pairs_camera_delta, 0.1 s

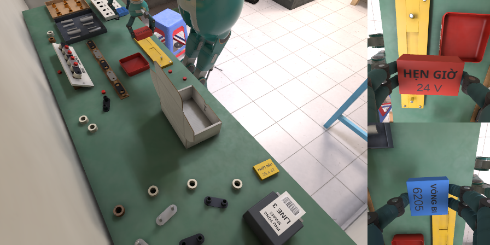R -337 -612 1176, -1 58 82, 83 -45 33, 51, tips 0 -35 145, 12 34 147, -12 34 147. L -202 -442 1055, 0 57 82, -83 45 -32, 80, tips 0 50 145, 12 -47 147, -12 -47 147. Base. Camera 751, -1 -57 -82

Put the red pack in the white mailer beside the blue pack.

R: position x=+1 y=+0 z=-1 rotation rx=+0.0 ry=+0.0 rz=+0.0 grip=-15 thumb thumb_x=+0 thumb_y=+9 thumb_z=-2 index index_x=+0 index_y=-8 index_z=-1 middle middle_x=+0 middle_y=-9 middle_z=-1 | L: position x=+1 y=+0 z=+0 rotation rx=+0.0 ry=-0.1 rz=-0.1 grip=-15 thumb thumb_x=+0 thumb_y=-11 thumb_z=+0 index index_x=+0 index_y=+9 index_z=+0 middle middle_x=+0 middle_y=+8 middle_z=+0 | base forward=+0 left=+13 turn_left=-0.1
